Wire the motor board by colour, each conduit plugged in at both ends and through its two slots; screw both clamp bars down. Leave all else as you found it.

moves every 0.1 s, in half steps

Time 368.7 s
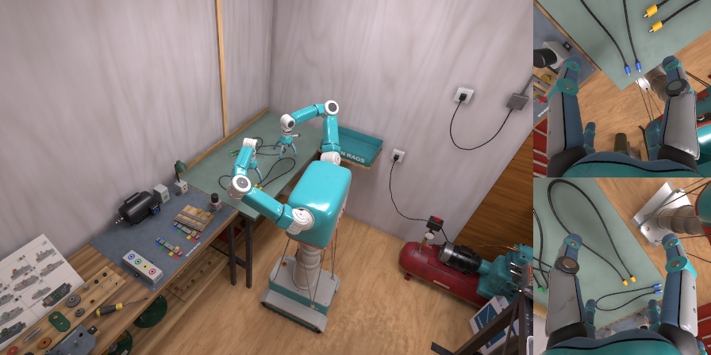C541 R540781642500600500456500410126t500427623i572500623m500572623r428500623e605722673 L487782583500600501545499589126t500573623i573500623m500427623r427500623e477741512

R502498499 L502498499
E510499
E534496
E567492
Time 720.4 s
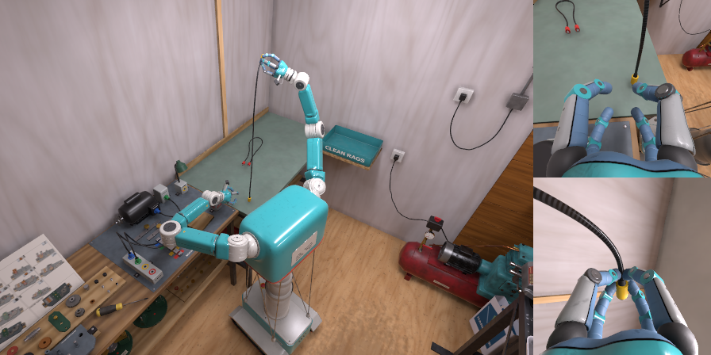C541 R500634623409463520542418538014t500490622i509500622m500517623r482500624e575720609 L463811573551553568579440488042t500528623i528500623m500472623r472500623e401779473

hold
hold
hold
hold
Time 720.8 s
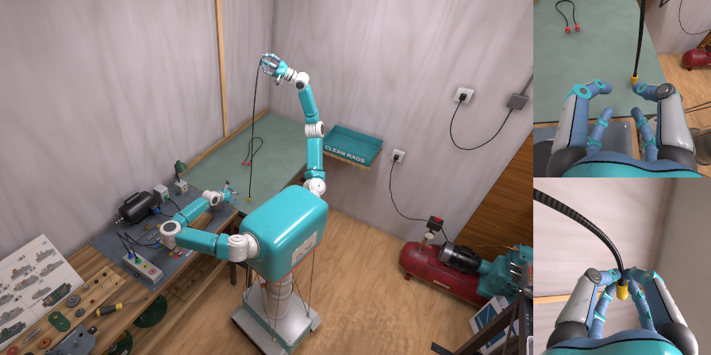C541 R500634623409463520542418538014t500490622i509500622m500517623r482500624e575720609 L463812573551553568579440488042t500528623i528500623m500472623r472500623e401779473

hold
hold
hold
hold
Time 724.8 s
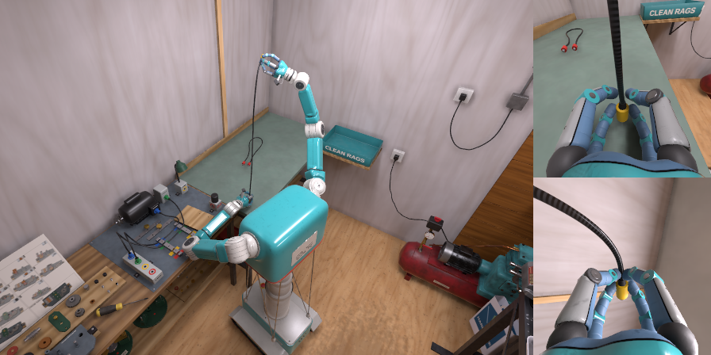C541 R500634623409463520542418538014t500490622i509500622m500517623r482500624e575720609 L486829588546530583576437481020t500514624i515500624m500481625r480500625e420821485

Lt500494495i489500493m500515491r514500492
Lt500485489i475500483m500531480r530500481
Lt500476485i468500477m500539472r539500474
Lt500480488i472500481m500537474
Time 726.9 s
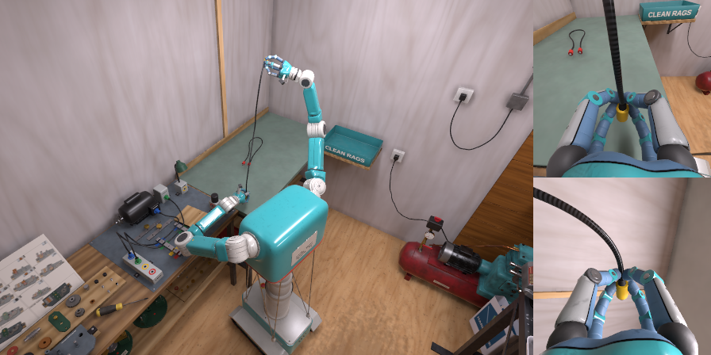C541 R506638625405477522531417547014t500490622i509500622m500517623r482500624e577719608 L481816582547535581576438483013t500510621i509500621m500483624r482500624e413811484

R542550512478498471500 L455428454494502503500e452416466
R547564513476500467500 L450426446491502503500
R552576519474502462500 L445426441491502503500
R559586526469504460500 L438428434491502503500
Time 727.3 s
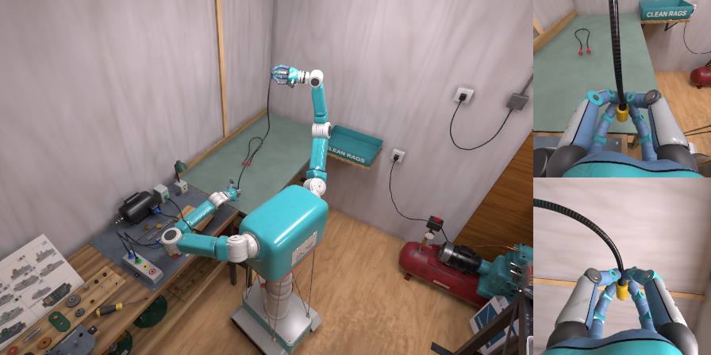C541 R516655629403507524510423563014t500490622i509500622m500517623r482500624e584720608 L469801570547541579578438486013t500510621i509500621m500483624r482500624e402791473

R560592530468506459500 L431428430490502504500
R563602539468510456500e537514503 L429430427490502504500
R569612547468512453500e537518506 L427434423491502503500
R573622557467514452500e534526512 L424440420491504503500
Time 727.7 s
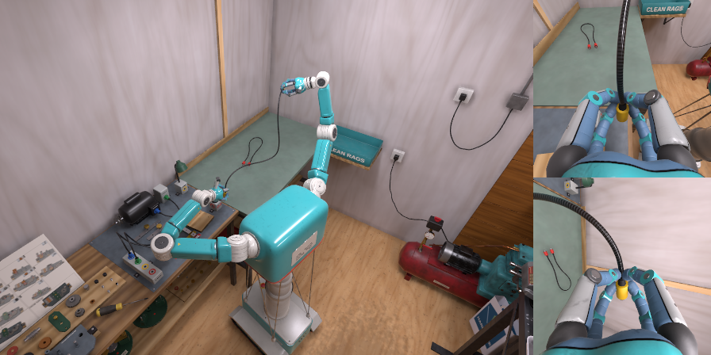C541 R529676637412540526495438578014t500490622i509500622m500517623r482500624e592724609 L454788556546546576579440489013t500510621i509500621m500483624r482500624e399774451

R571632567468518450500e531532514 L423446419490504501500
R568640581469520452500e528538517 L422452420490502501500
R564646586474520453500e530544519 L423456421491502503500
R543656556476520456500e547556516 L430464429491502503500
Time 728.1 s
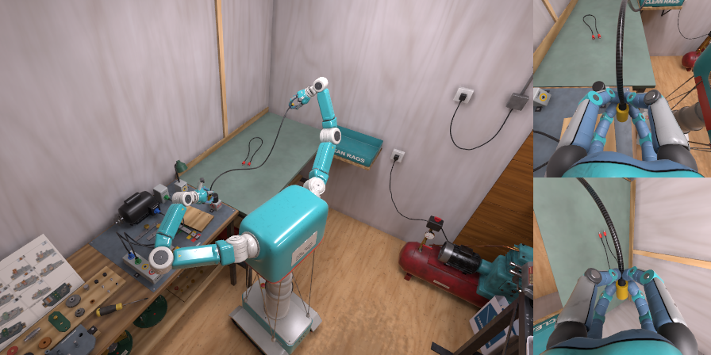C541 R546713656440577523488463592014t500490622i509500622m500517623r482500624e599732613 L435776536546553572580441492013t500510621i509500621m500483624r482500624e403768431

R518666519479522459500 L434470433491502503500
R494672486482522462500 L437476436493502501500
R476672462483522463500 L440480436493502501500
R467656449488520465500 L444486440494502503500
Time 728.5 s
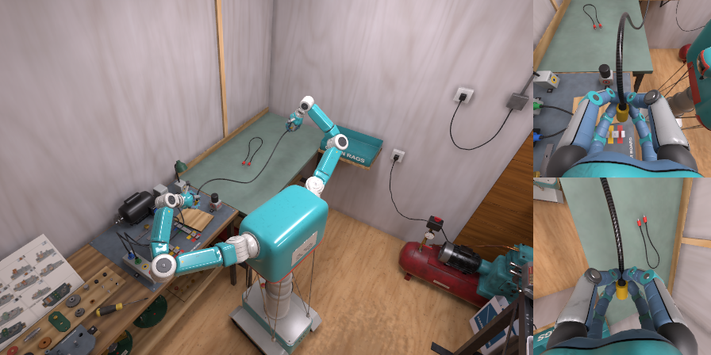C541 R545752651469593520496478598014t500490622i509500622m500517623r482500624e612745614 L421771522546557568581442494013t500510621i509500621m500483624r482500624e408765419

R464634449489516469500 L450490449496502501500
R476586464493512482500 L466494466
R490534484497504491500 L487496487499500501500
R499502496499500499500 L500498497
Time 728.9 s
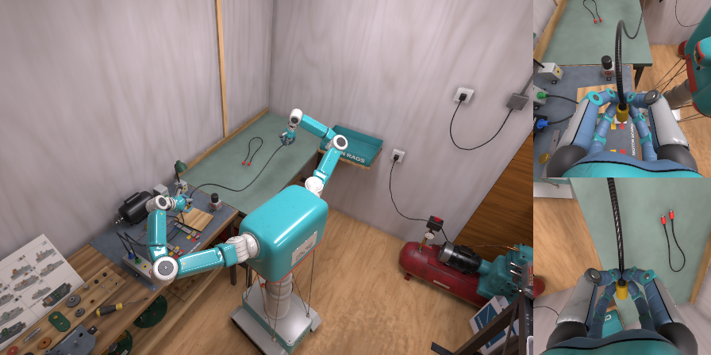C541 R541767645483597518501482598014t500490622i509500622m500517623r482500624e612747615 L416771516546559567582443494013t500510621i509500621m500483624r482500624e411763415

hold
hold
hold
hold
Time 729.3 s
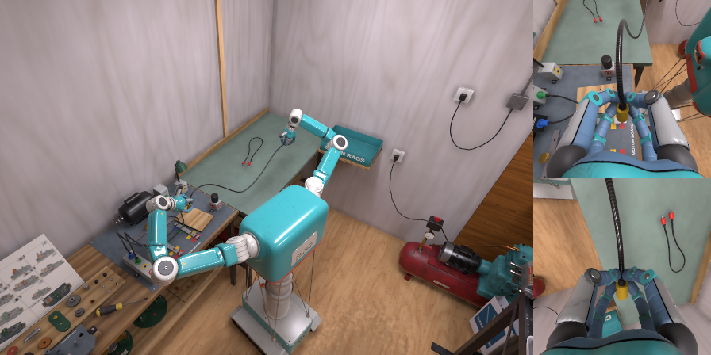C541 R541767645482597517501482598014t500490622i509500622m500517623r482500624e612747615 L416771516546559567582443494013t500510621i509500621m500483624r482500624e411763415

hold
hold
R500498500
hold
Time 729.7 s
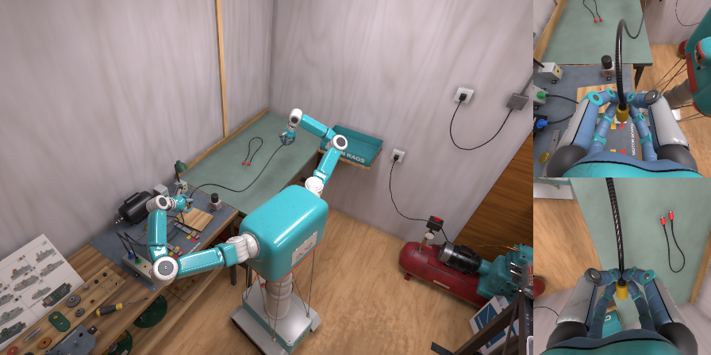C541 R541767645482597517501482598014t500490622i509500622m500517623r482500624e612747615 L416771516546559567582443494013t500510621i509500621m500483624r482500624e411763415

hold
hold
hold
B495500505
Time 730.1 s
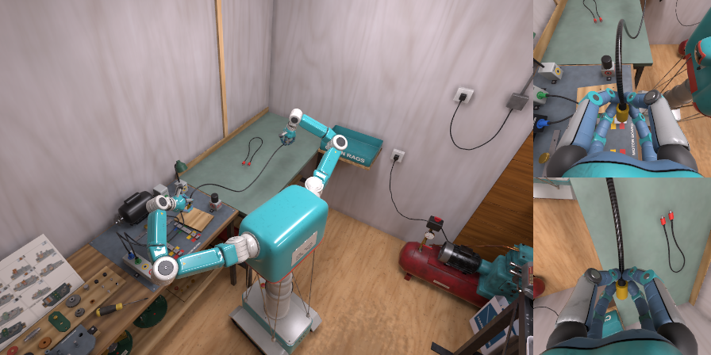C541 R541767645482597517500482598014t500490622i509500622m500517623r482500624e612747615 L416771516546559567582443494013t500510621i509500621m500483624r482500624e411763415

B485500516
B473499532
R506492492 L506494492 B461499546
L505494493 B451500556
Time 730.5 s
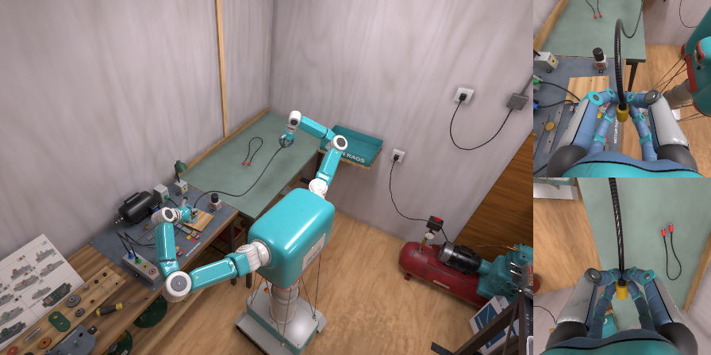C541 R538767638481597516493483598014t500490622i509500622m500517623r482500624e612747614 L423771500541559570582443500013t500510621i509500621m500483624r482500624e426763399

R499498498 L502496496 B444500566
B440501576
L499498498 B439501583
B442501587
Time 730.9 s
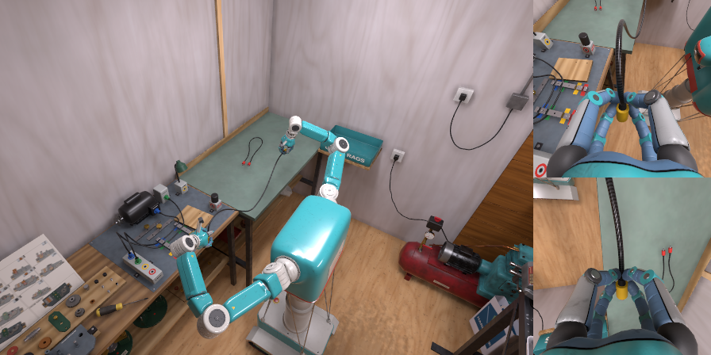C541 R536767619478597512476482595014t500490622i508500622m500517623r482500624e612747609 L448771463527559576581443515013t500510621i509500621m500483624r482500624e463763368

R498498501 B447502585
L498500501499498498500 B455502577
B466503565
L499498503500500500500 B479504550
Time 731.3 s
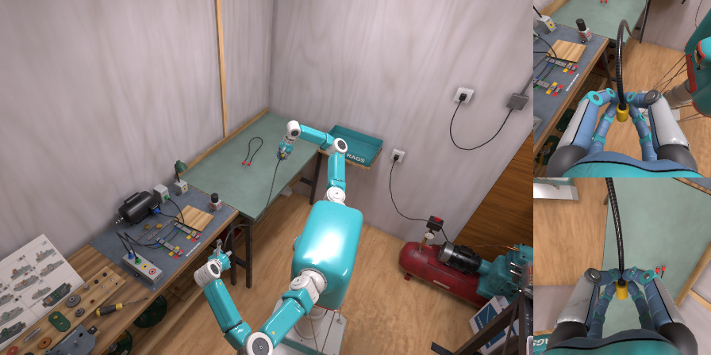C541 R532767607477597510464482591014t500490623i508500622m500517623r482500624e608747606 L465771440517559579578443526013t500510621i509500621m500483624r482500624e499763345

R496500502 B492504535
L495500504 B503504529
B512504531
L498498501 B520505537
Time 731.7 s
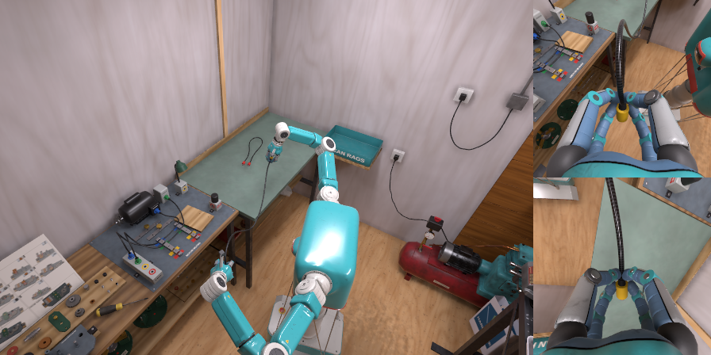C541 R513767600476597506452482586014t500490623i508500622m500517623r482500624e593747608 L468771426507559580574443536013t500510621i509500621m500483624r482500624e511763336

B527505544
B532506546
B534507548
B534508547
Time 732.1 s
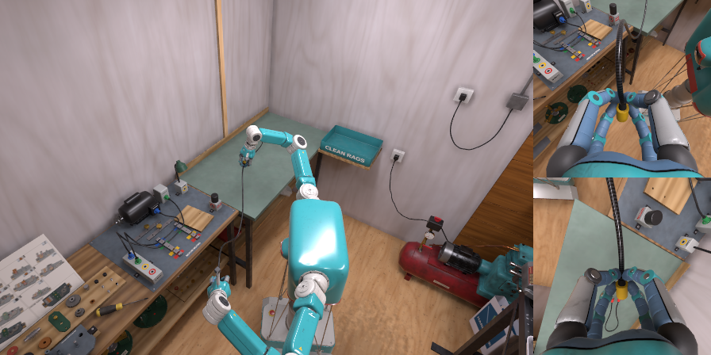C541 R473767587475597501436482575014t500490623i508500622m500517623r482500624e552747611 L464771407491559580565443550013t500510621i509500621m500483624r482500624e525763329

B530509540
B526510528
R504496502 B520512513
R504496502 L500496502 B512513497
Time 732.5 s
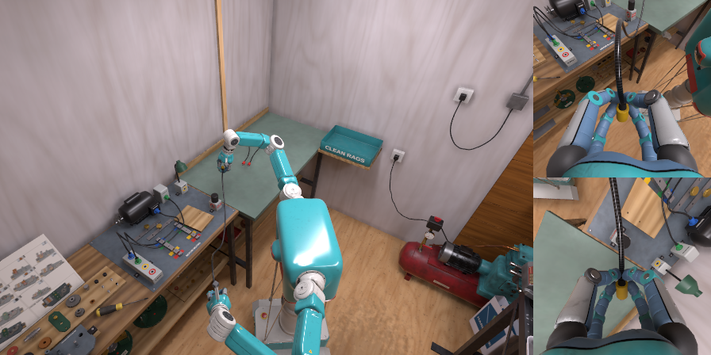C541 R449767575476597498427483566014t500489623i508500622m500517623r482500624e520747609 L462771396481559578558443558013t500510621i509500621m500483624r482500624e536763326

hold
L510494503
R506496500
hold
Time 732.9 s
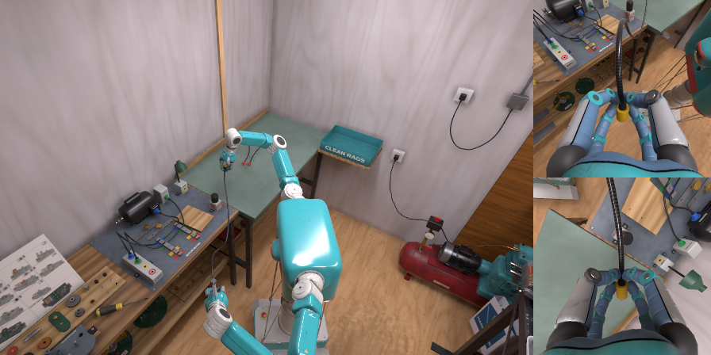C541 R453767578475597499429482568014t500489623i508500622m500517623r482500624e523747609 L461771398483559579560443556013t500510621i509500621m500483624r482500624e531763326

hold
hold
hold
hold
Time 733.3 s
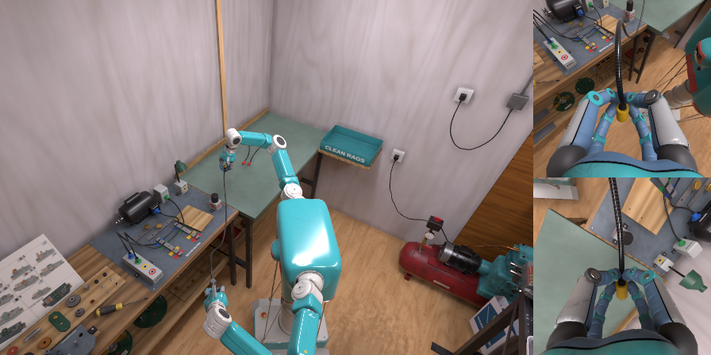C541 R453767578475597499429482568014t500489623i508500622m500517623r482500624e523747609 L461771399483559579560443556013t500510621i509500621m500483624r482500624e531763326

hold
B500500500
hold
hold
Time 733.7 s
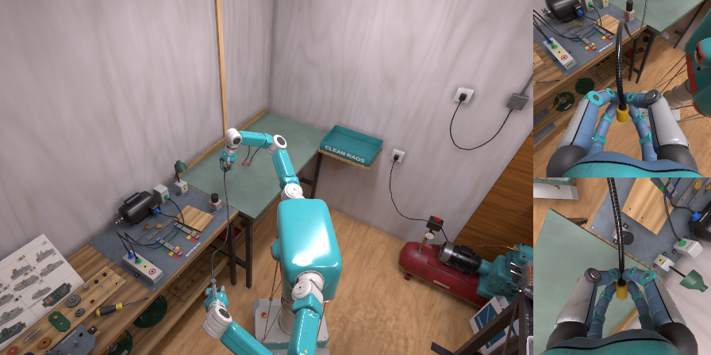C541 R453767578475597499429482568014t500489623i508500622m500517623r482500624e523747609 L461771399483559579560443556013t500510621i509500621m500483624r482500624e531763326

hold
hold
hold
hold
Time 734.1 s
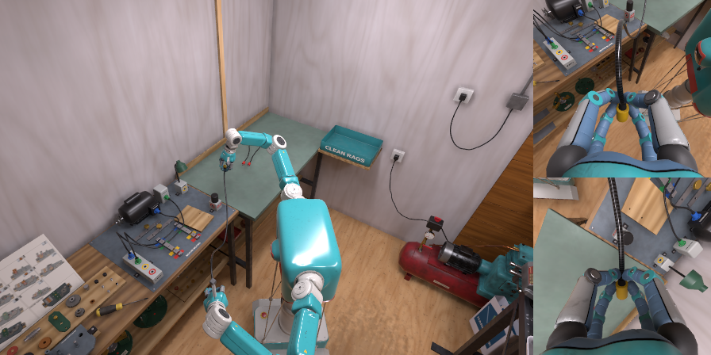C541 R453767578475597499429482568014t500489623i508500622m500517623r482500624e523747609 L461771399483559579560443556013t500510621i509500621m500483624r482500624e531763326

B501500500
B509500498
B523500494
B537499485
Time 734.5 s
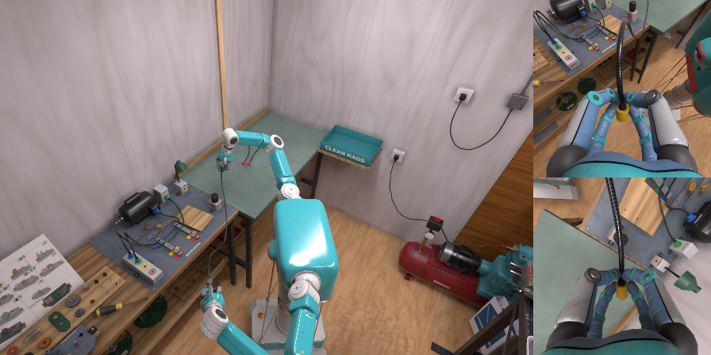C541 R446767577475597499428482568014t500489623i508500622m500517623r482500624e517747609 L455770398482559579560443556013t500510621i509500621m500483624r482500624e527763325

B547498477
B552497473
R504496502 B553496474
L504496500 B549496479
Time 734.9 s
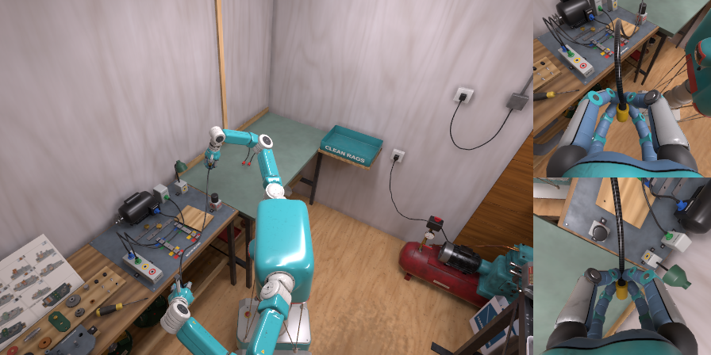C541 R430767583475597501433482572014t500489623i508500622m500517623r482500624e504747610 L427771403488559580563443552013t500510621i509500621m500483624r482500624e496763326

B538495487
R504496498 L506496500 B525495494
B511494505
B506493501
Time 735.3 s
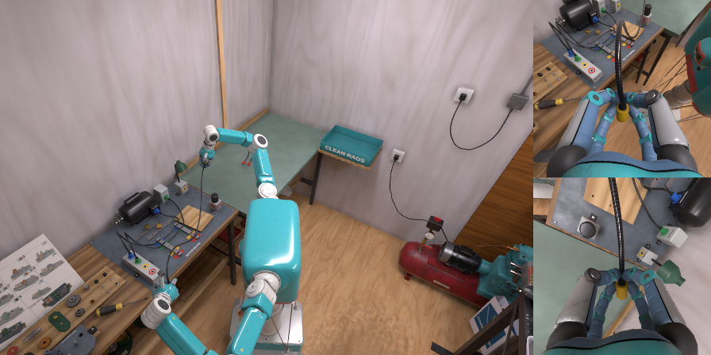C541 R424767585475597501435482574014t500489623i508500622m500517623r482500624e497747611 L416771406490559580565443551013t500510621i509500621m500483624r482500624e480763327

B510494482
R498500504 B516493465
L492500505 B520493455
R502498502 B524493450
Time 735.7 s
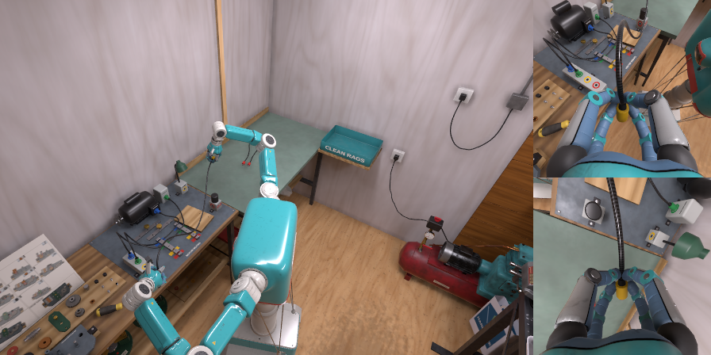C541 R435767599476597505447482583014t500489623i508500622m500517623r482500624e509747612 L400771423502559581572443540013t500510621i509500621m500483624r482500624e455763334

B526490452
L498498502 B527489450
R501498502 B527488449
B525486454
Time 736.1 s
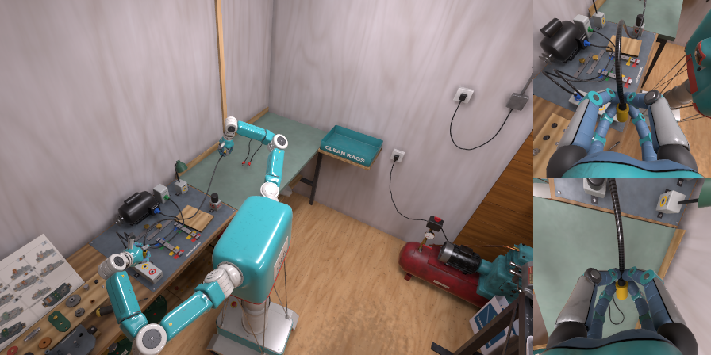C541 R450767614477597510466482592014t500489623i508500622m500517623r482500624e525747612 L379771449519559578578443524013t500510621i509500621m500483624r482500624e415763351

B522484462
B518483472
R500498500 B512481485
B506479499
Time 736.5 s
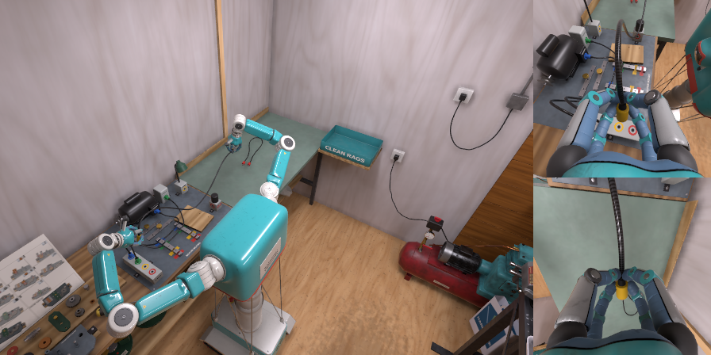C541 R460767622479597513477483596014t500489623i508500622m500517623r482500624e536747609 L368771467529559575581443514013t500510621i509500621m500483624r482500624e388763368

R502496496 B501478511
L506494494
hold
hold
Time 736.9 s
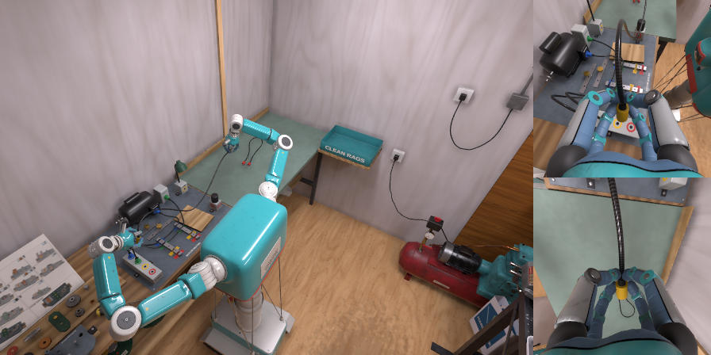C541 R456767621478597512475482595014t500489623i508500622m500517623r482500624e533747611 L369771464527559576580443516013t500510621i509500621m500483624r482500624e390763365

hold
L500498500
hold
hold
